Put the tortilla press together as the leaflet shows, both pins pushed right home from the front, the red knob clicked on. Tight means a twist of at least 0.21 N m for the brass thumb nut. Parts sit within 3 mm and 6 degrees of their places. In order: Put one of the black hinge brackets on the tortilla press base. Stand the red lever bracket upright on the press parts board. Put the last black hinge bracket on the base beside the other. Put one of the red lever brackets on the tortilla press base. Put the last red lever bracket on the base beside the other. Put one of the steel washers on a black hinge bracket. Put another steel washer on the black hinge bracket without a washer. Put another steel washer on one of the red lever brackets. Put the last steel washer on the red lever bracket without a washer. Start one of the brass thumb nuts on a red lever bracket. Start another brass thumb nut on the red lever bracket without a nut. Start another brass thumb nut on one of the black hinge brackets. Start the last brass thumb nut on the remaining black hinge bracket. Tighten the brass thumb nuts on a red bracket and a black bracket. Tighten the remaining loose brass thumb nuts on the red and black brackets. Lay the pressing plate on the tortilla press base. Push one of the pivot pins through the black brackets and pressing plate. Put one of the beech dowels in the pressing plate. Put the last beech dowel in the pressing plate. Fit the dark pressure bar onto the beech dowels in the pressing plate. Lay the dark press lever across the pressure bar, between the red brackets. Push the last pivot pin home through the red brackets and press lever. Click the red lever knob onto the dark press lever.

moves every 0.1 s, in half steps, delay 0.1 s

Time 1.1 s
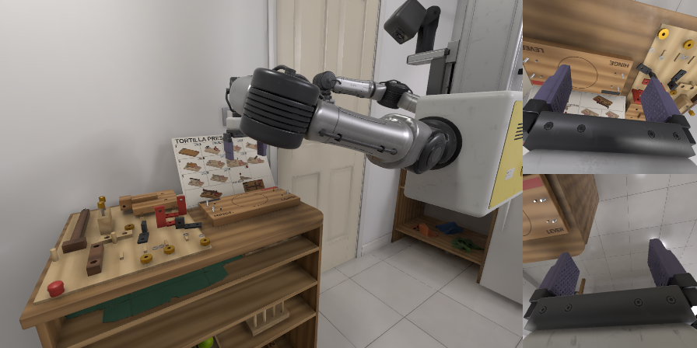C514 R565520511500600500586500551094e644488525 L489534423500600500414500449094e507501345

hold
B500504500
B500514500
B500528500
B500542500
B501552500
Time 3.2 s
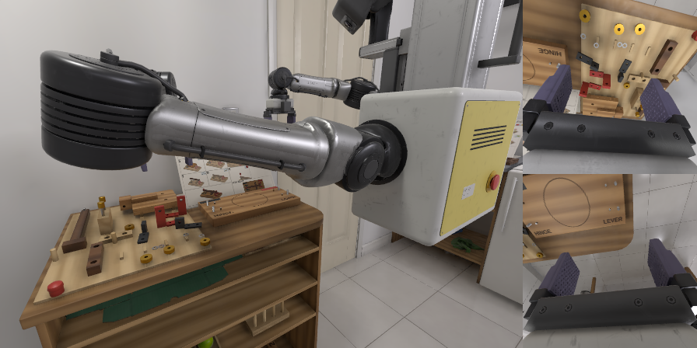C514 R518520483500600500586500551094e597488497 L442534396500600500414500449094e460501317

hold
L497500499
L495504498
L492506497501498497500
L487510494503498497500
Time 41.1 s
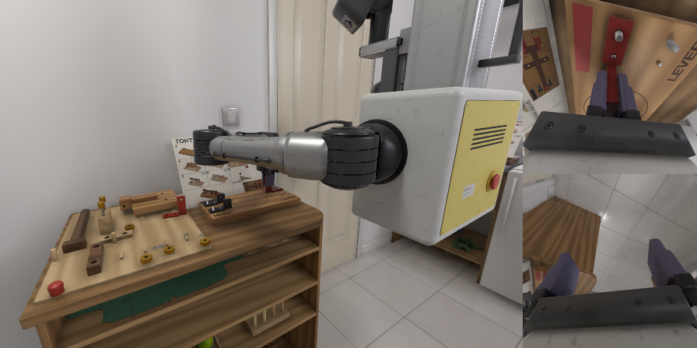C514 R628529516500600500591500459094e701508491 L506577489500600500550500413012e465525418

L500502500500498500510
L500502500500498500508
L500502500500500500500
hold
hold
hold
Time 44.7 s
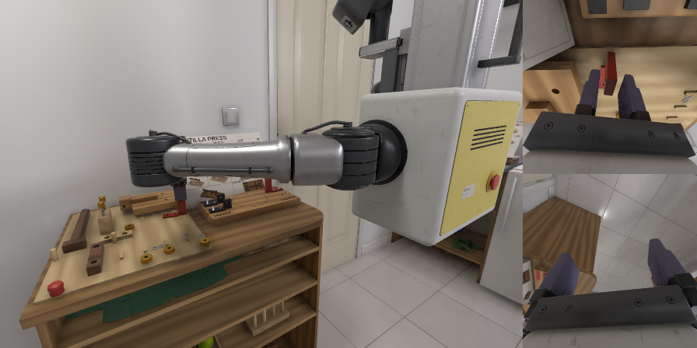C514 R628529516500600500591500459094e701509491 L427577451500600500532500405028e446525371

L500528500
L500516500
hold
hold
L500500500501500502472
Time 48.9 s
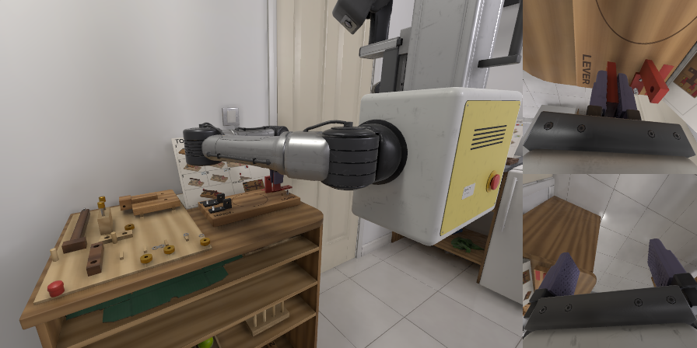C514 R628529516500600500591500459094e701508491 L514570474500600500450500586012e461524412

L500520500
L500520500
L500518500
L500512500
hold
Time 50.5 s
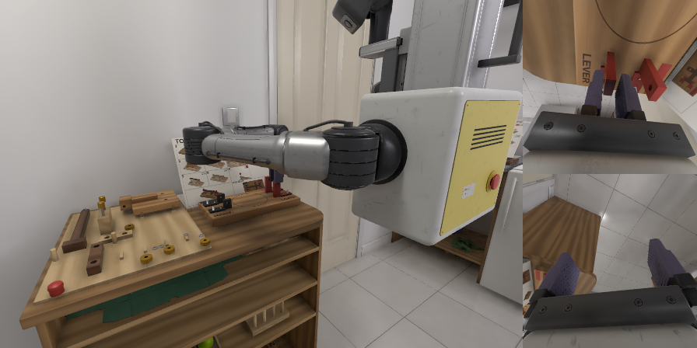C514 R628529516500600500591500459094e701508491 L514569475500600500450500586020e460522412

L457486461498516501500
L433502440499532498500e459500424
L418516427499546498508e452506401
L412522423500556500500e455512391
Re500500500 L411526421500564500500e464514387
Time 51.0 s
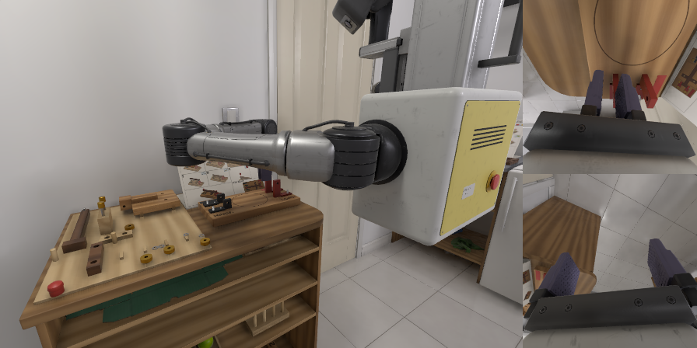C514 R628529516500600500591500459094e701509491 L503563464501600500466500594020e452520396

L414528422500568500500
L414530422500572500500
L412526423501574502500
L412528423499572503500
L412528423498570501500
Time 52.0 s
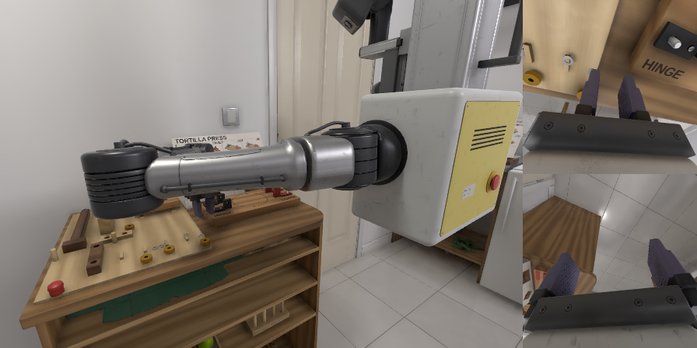C514 R628529515500600500591500459094e701509491 L453578419500600500580500560028e449526338

L457504463
L477502481
L491500493
hold
hold
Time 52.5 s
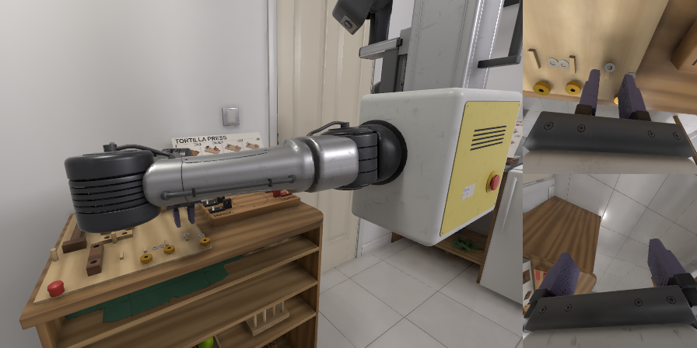C514 R628529516500600500591500459094e701509491 L443579410501600500586500551028e451525329

L500516500
L501534502501500502500
L501536502
L502532499
L499526498
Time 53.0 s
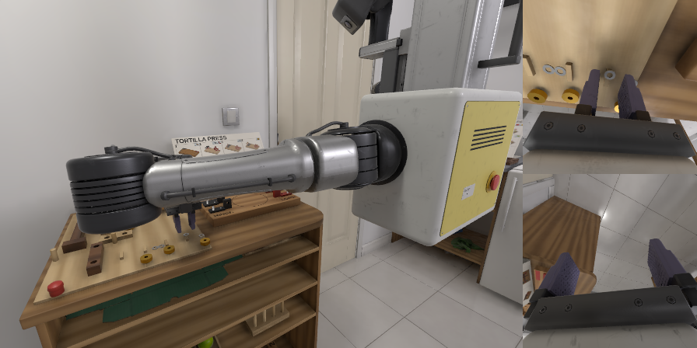C514 R628529516500600500591500459094e701509491 L443584410500600500586500551028e451526330

L500520500
L500512500
hold
hold
L500498500500500500497
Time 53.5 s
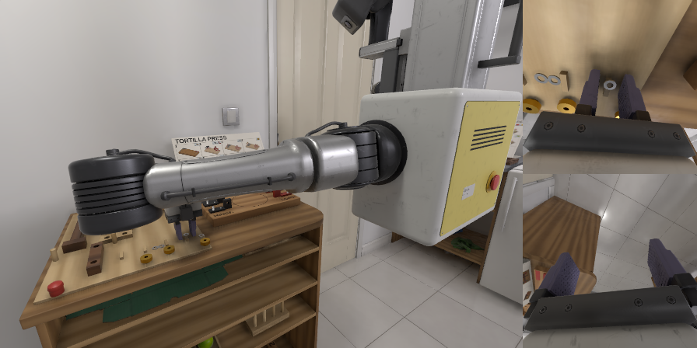C514 R628529516500600500591500459094e701509491 L443589410500600500586500551028e451527330

hold
hold
L500500500500500500497
L500500500500500500497
L500500500500500500497
L500500500500500500497
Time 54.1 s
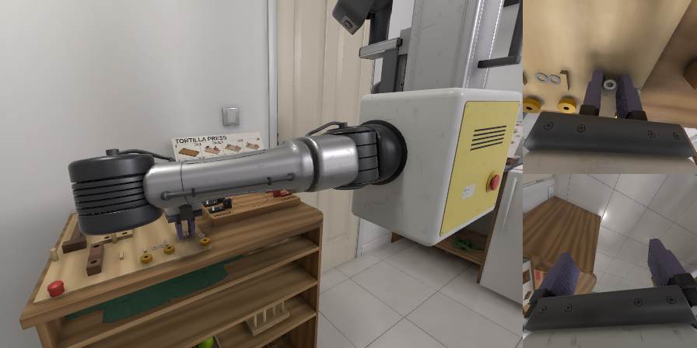C514 R628529516500600500591500459094e701509491 L443589410500600500586500551022e451527330

L500500500500500500497
L500500500500500500497
L500500500500500500497
L500500500500500500497
hold
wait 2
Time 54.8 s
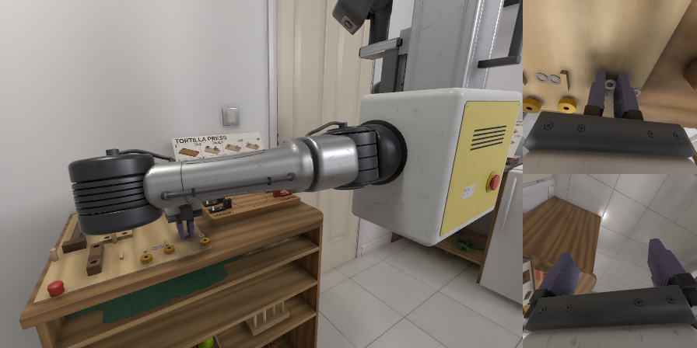C514 R628529516500600500591500459094e701509491 L443589410500600500586500551015e451527330

L499478503500500500492
L501458508500496500492
L504450526500476500493e493488520
L508454546500454500500e486488540
L509464565500432500500e483492560
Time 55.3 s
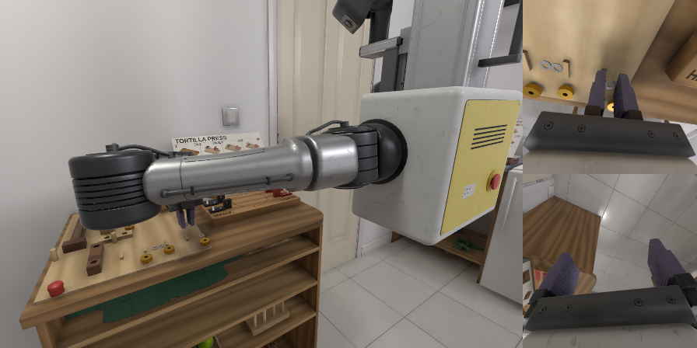C514 R628529515500600500591500459094e701508491 L443581414500600500579500561015e451526331

L513474577500416500500e482498576
L514482580500408500500e485498577
L514488578500408500500
L512494579500408500500
L513500581500408500500
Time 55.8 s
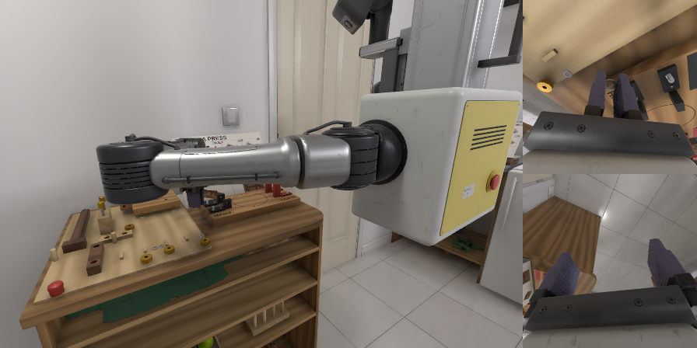C514 R628529516500600500591500459094e701508491 L446575434500600500511500599015e446525351

L513506583500416500500
L514512578500428500500e504500580
L511514560501454502500
L505510541501480502500
L503508518
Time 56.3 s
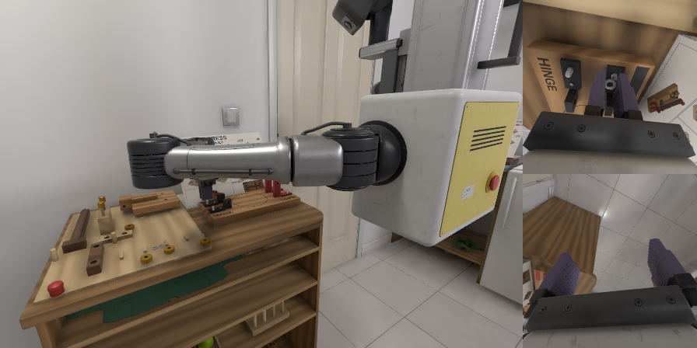C514 R628529516500600500591500459094e701509491 L449577454500600499451500587015e446526372

hold
L500500500502500499500
hold
hold
L500508500
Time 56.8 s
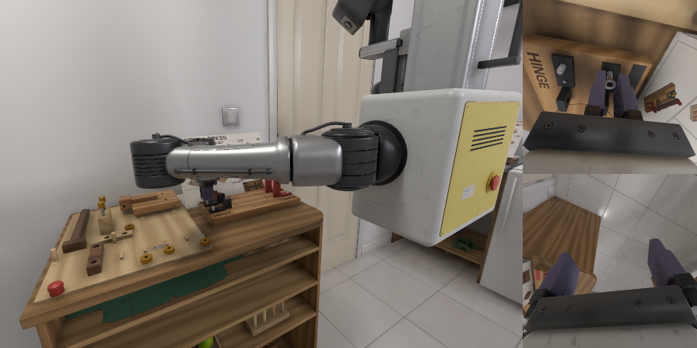C514 R628529516500600500591500459094e701509491 L449578455500600500450500587015e446526374

L502514499
L502516499
L500512500
hold
L500502500
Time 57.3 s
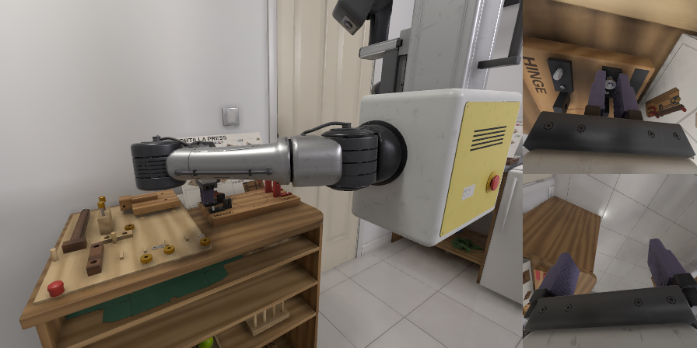C514 R628529516500600500591500459094e701509491 L449581455500600500450500587015e447527374

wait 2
L500508500
L500514500
L500512500
L500504500500500500510
L500502500500500500509
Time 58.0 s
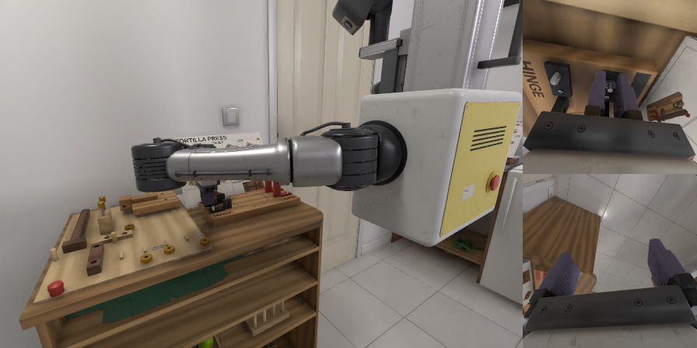C514 R628529516500600500591500459094e701509491 L449583455500600500450500587015e447528374

hold
hold
L500498500
L499480498
L500460494
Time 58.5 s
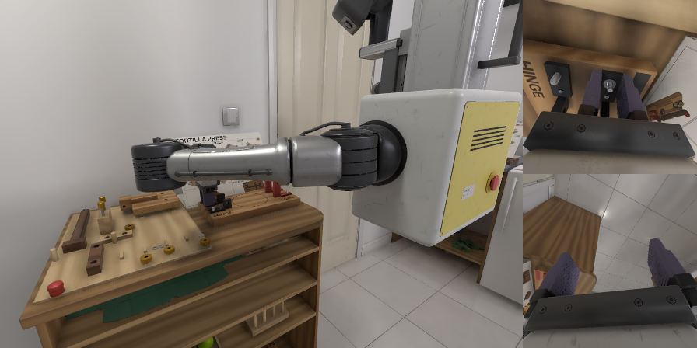C514 R628529516500600500591500459094e701509491 L449583455500600500450500587024e447528374

L502460478
L504474455
L507492424500498500500
L508508400500498500504
L509518387
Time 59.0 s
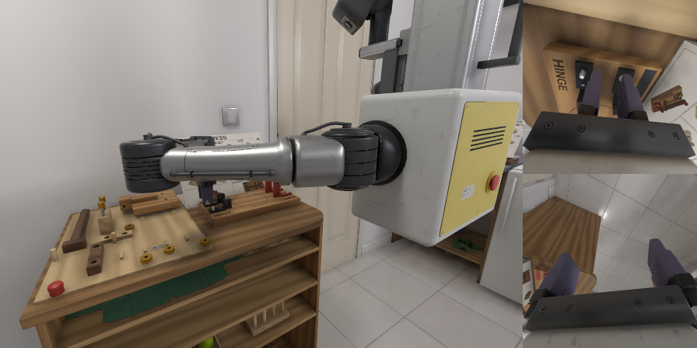C514 R628529516500600500591500459094e701509491 L450575446500600500450500586024e446526364

L509522387
L508522396
L508518411499498498500
L506510433
L503504458
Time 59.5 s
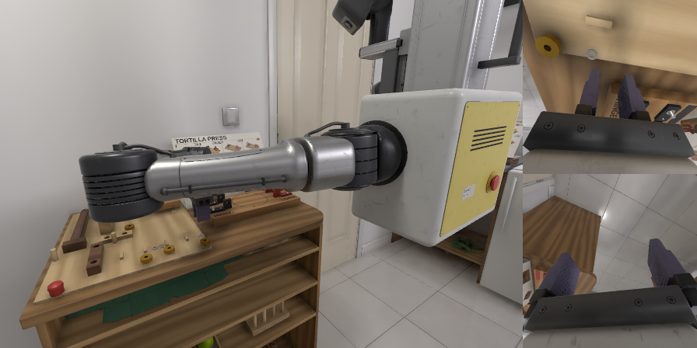C514 R628529515500600500591500459094e701509491 L453580420500600501449499586028e449526336

L501502480
hold
hold
hold
L500516500
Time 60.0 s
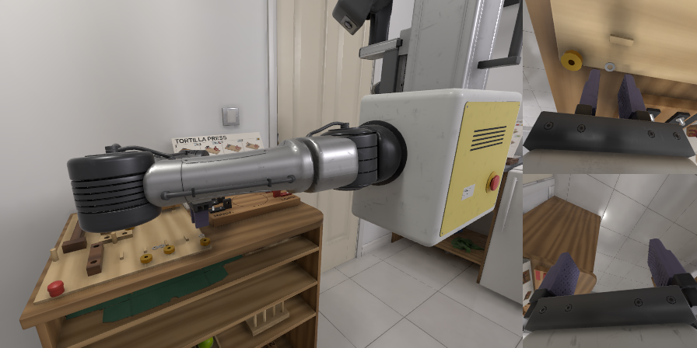C514 R628529516500600500591500459094e701509491 L454581412500600500448500586028e451526330

L500534500
L501538502498500501500
L501532502
L500526500e498498505
L499522498
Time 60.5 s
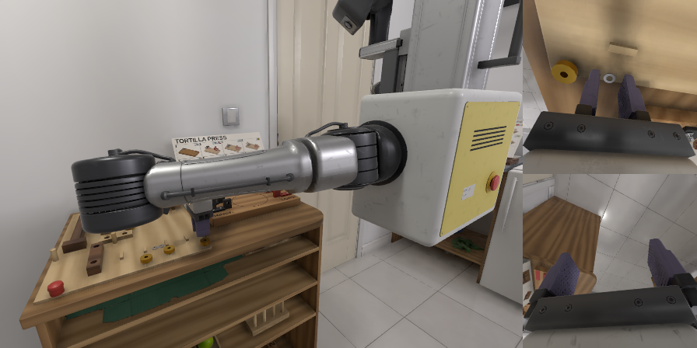C514 R628529516500600500591500459094e701509491 L454588412500600499449501586028e450528332

hold
L500504500
hold
L500502500500500500497
hold
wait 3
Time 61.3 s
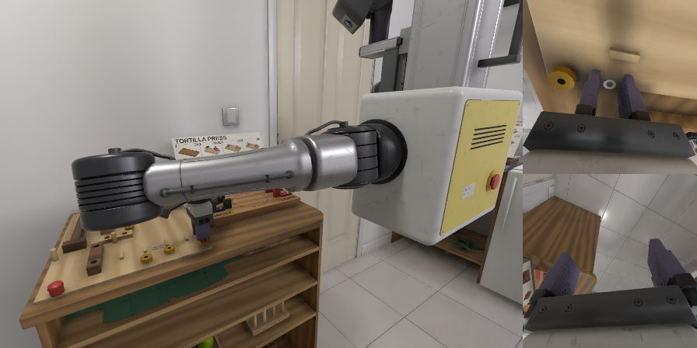C514 R628529516500600500591500459094e701508491 L454591412500600500449500586027e450527332

L502502499500500500497
hold
L502502499500500500497
hold
L502502499500500500497
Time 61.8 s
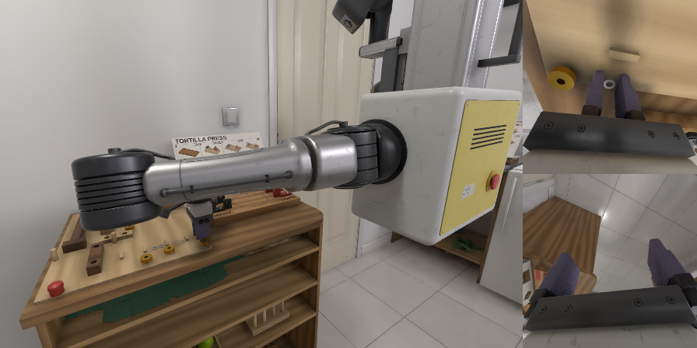C514 R627529516500600500591500459094e701508491 L454591412500600500449500586018e450527332

hold
L500502500500500500497
hold
hold
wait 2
L501480502500500500493
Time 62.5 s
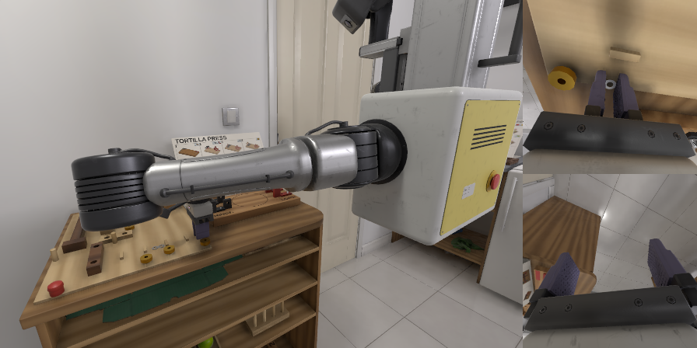C514 R628529516500600500591500459094e701508491 L454591412500600500449500586014e450527332

L500460506500500500493
L501448525500500500493
L505448545
L510452574500502500500
L513462594
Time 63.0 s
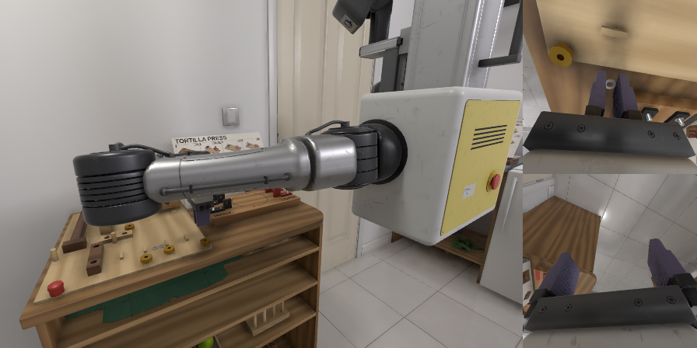C514 R628529515500600500591500459094e701508491 L454582415500600500449500586014e449526336

L514478596e485494598
L512496585500502500500
L509508561
L506512538
L502508516
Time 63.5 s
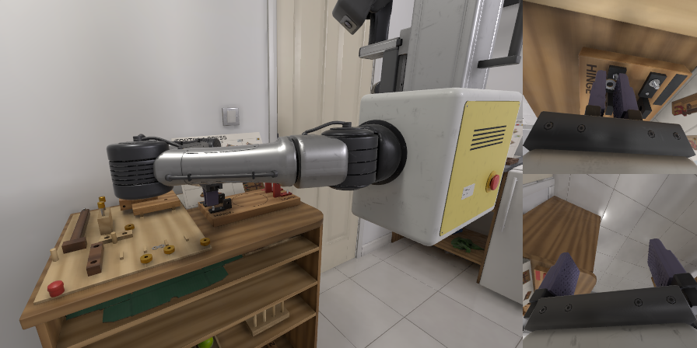C514 R628529516500600500591500459094e701508491 L457576439500600499450501587014e446526359

hold
L500500500
hold
L500502500
L500508500
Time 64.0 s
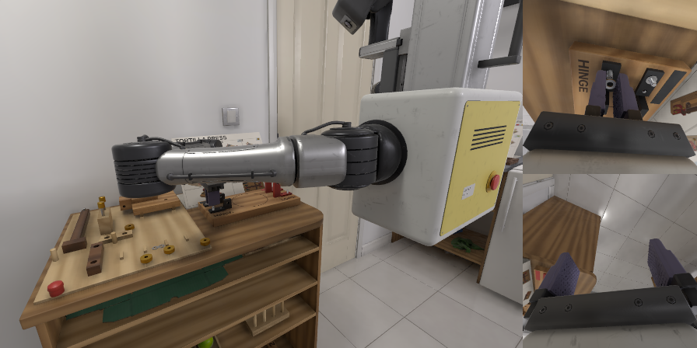C514 R628529516500600500591500459094e701508491 L457577442500600500450500587014e446526361

L499514498
L499516498
L500512500
L500506500
hold
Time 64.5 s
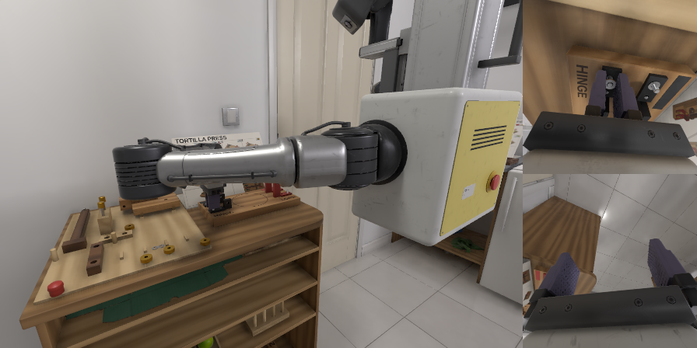C514 R628529516500600500591500459094e701508491 L457581442500600500450500587014e446527361

hold
hold
L500510500
L500518500
hold
L500504500500500500510
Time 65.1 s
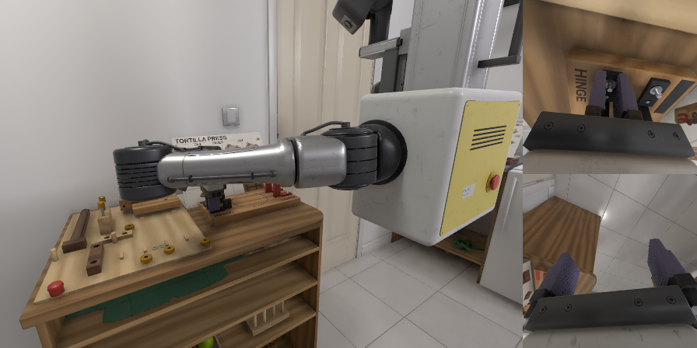C514 R628529516500600500591500459094e701508491 L457583441500600500450500587014e446528361

hold
hold
hold
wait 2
L500498500
L497480499
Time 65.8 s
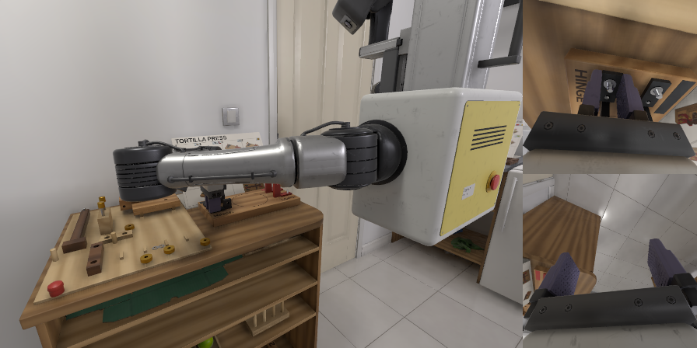C514 R628529516500600500591500459094e701508491 L457583441500600500450500587024e446528361

L496462495
L486462482
L475472465
L459488441
L445502421500500500504
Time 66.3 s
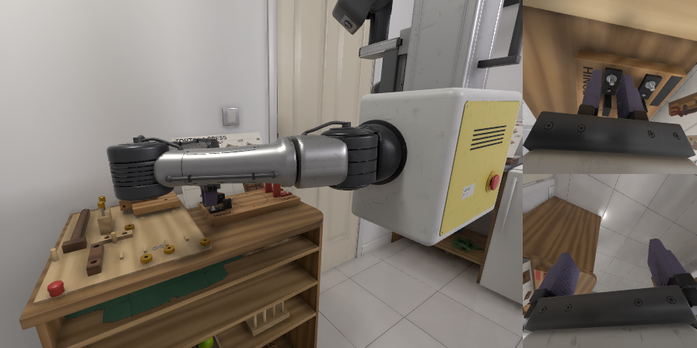C514 R628529516500600500591500459094e701508491 L455576439500600500450500587024e446526356

L437512411
L434516410
L434518410
L436518409500498500500
L442514418
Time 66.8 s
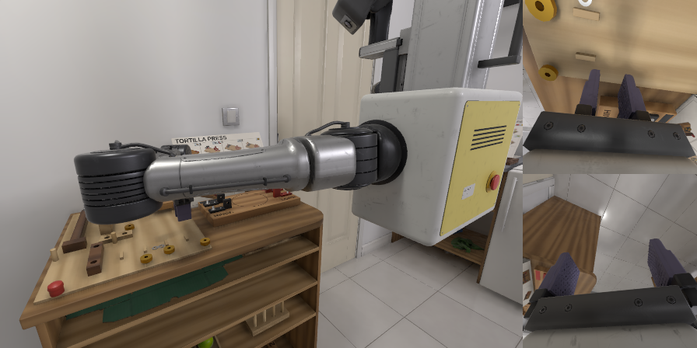C514 R628529516500600500591500459094e701508491 L438578414500600500450500587028e450526333

L451510431
L463506450
L477504468
L490502485
hold
